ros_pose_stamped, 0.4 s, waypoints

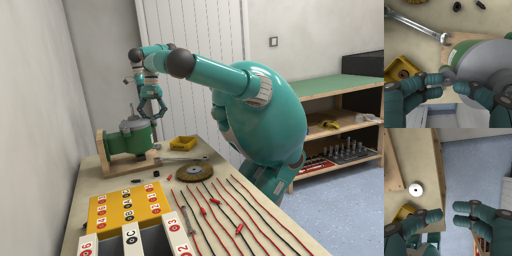R 462 -260 1014, -1 0 -100, -4 -100 0, 13, tips 0 -16 130, 12 14 131, -12 14 131. L 459 2 986, 13 0 -99, 99 4 13, 13, tips 0 16 130, 12 -14 130, -12 -15 131. Base. Camera 577 1176 1282, -23 -93 -29, -96 27 -12
right_pose: {position: {x: 0.4618, y: -0.2603, z: 1.0145}, orientation: {x: 1.000, y: -0.021, z: -0.005, w: 0.002}}
right_gripper: {position: 0.0131}
right_thumb: {thumb_x: 0.0000, thumb_y: -0.0158, thumb_z: 0.1296}
right_index: {index_x: 0.0115, index_y: 0.0144, index_z: 0.1305}
right_middle: {middle_x: -0.0115, middle_y: 0.0144, middle_z: 0.1306}
left_pose: {position: {x: 0.4593, y: 0.0024, z: 0.9861}, orientation: {x: 0.690, y: 0.721, z: 0.047, w: 0.047}}
left_gripper: {position: 0.0133}
left_thumb: {thumb_x: 0.0000, thumb_y: 0.0158, thumb_z: 0.1296}
left_index: {index_x: 0.0115, index_y: -0.0144, index_z: 0.1304}
left_middle: {middle_x: -0.0115, middle_y: -0.0148, middle_z: 0.1308}
base: {forward: 0.0000, left: 0.0000, turn_left: 0.000}

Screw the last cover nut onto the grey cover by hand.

right_pose: {position: {x: 0.4619, y: -0.2602, z: 1.0144}, orientation: {x: 1.000, y: -0.021, z: -0.005, w: 0.002}}
right_gripper: {position: 0.0133}
right_thumb: {thumb_x: 0.0000, thumb_y: -0.0151, thumb_z: 0.1288}
right_index: {index_x: 0.0115, index_y: 0.0147, index_z: 0.1307}
right_middle: {middle_x: -0.0115, middle_y: 0.0137, middle_z: 0.1306}
left_pose: {position: {x: 0.4630, y: 0.0050, z: 0.9836}, orientation: {x: 0.370, y: 0.927, z: 0.024, w: 0.062}}
left_gripper: {position: 0.0065}
left_thumb: {thumb_x: 0.0000, thumb_y: 0.0119, thumb_z: 0.1292}
left_index: {index_x: 0.0115, index_y: -0.0099, index_z: 0.1304}
left_middle: {middle_x: -0.0115, middle_y: -0.0103, middle_z: 0.1308}
base: {forward: -0.0001, left: 0.0000, turn_left: 0.000}
